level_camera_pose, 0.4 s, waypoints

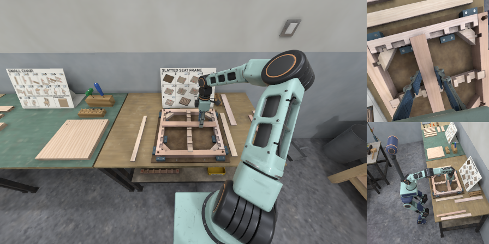R 114 612 534, -2 99 -13, 1 -13 -99, 41. Base. Head 0 49. Camera 688, 0 75 66, 100 0 0
R529653383498599487501487401041 B500500500 E500500

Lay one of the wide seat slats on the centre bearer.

R530654383498599488501488401032 E500499
